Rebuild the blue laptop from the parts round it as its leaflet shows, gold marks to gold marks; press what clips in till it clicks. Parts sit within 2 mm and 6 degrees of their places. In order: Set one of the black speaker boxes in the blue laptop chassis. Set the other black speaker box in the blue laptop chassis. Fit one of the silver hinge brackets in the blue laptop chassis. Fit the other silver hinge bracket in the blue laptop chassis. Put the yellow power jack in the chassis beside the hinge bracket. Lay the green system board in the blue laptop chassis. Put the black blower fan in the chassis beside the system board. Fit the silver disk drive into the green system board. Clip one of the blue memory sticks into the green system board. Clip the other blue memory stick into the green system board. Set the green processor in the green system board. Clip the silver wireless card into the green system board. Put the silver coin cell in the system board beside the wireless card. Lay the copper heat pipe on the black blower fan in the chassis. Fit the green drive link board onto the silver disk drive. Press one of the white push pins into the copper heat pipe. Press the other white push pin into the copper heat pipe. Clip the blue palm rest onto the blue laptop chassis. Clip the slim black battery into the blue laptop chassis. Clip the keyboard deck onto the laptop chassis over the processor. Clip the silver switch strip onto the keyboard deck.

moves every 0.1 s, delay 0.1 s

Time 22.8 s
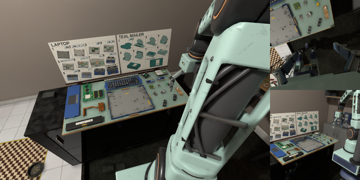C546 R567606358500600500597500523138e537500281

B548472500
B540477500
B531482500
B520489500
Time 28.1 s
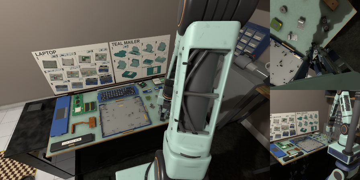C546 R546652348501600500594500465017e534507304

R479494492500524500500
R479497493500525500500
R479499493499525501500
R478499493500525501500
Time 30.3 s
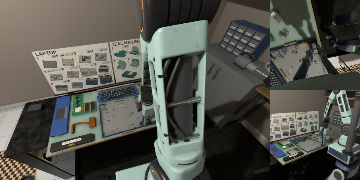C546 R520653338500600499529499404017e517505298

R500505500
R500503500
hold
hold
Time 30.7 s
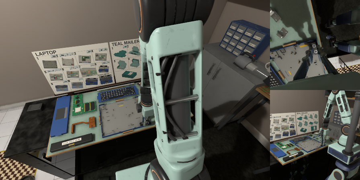C546 R520655338500600499529499404017e516506300

R500500500
hold
hold
R500500500500500500510
R500500500500500500507
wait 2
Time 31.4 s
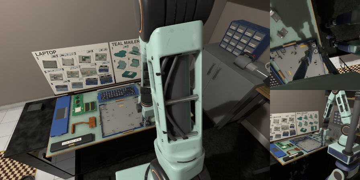C546 R520655338500600500529499404024e516506300

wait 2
R500496500
R503492501500500500506
R512490506500498500500
R523491511500493500500
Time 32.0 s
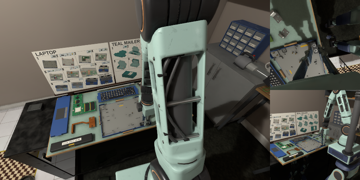C546 R521653339500600499529499404026e517505299

R533494516500484500500
R539498518500476500500
R541500519500471500500
R540500519500470499500
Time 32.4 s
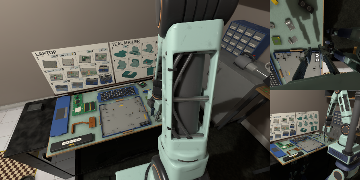C546 R535651346500600499554500416030e524505301

R540500519500471499500
R540500519500471500500
R540500519500471500500
R538500518501473500500
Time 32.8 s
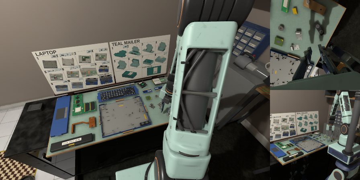C546 R553651354500600499585500447030e535508307

R533500516501479500500
R527500513500487499500
R519501509500494499500
R511502505
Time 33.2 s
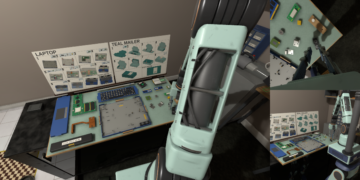C546 R566651360500600499596500472030e544512311

R505503503
R501503501
hold
hold
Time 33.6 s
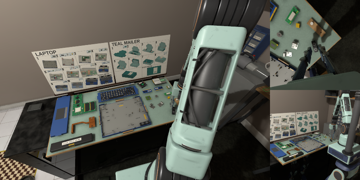C546 R568652361500600499596500472030e546513313

R500500500
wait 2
R500504500
R501508500500499500500
R501510500
R500509500
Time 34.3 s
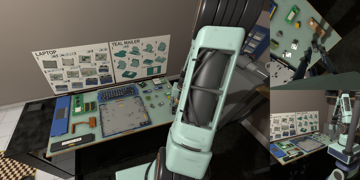C546 R568654361500600499596499472030e546514314

R500506500
R500504500
R500502500
R500501500
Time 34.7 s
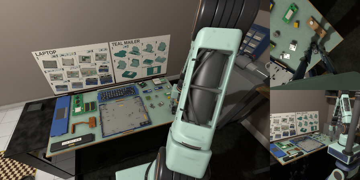C546 R569657362500600500596500473030e547515316

hold
hold
R500500500501500500480
hold
hold
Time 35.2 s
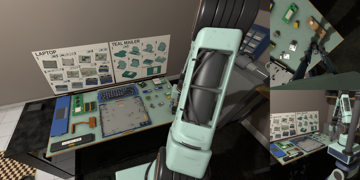C546 R568657362500600500596500473025e547515316

hold
hold
hold
R500498500
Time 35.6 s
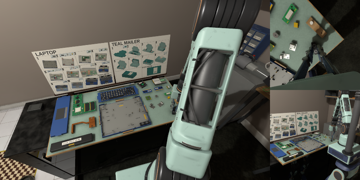C546 R568657362500600501596500473017e547515315

R500494500
R495487498
R488481495499501500500
R475480490499504500500
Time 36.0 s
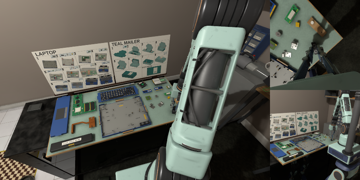C546 R567653361500600500596500472017e546514313

R460484485500508500500
R451490481500512500500
R449496481500515500500
R448499481499517501500
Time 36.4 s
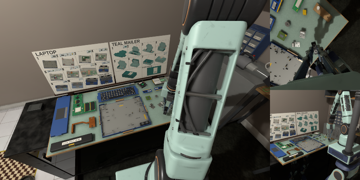C546 R550647354501600501591499459017e536507305

R448500480499518501500
R448500480500517501500
R448500480500518501500
R448500480500518501500
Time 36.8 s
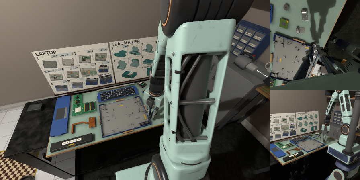C546 R527647345501600500578500437017e526504298

R449500480499517501500
R448500480499518501500
R449500480500518501500
R448500480500518501500
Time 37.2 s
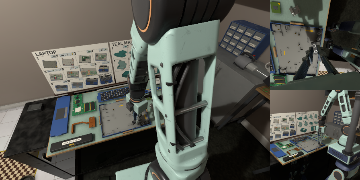C546 R504647337501600500558499419017e517503292

R448500480500517501500
R448500480499516501500
R450500481499514501500
R457502484500510501500
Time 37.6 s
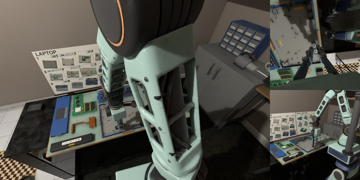C546 R482647328501600500537499407017e507504287

R465504487500506501500
R475506491500503501500
R487509495
R495508498
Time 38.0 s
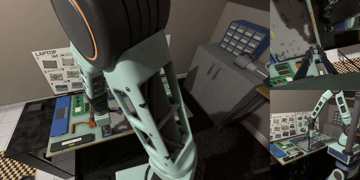C546 R469649323501600500529500404017e499506285

R499505500
R500502500
hold
hold
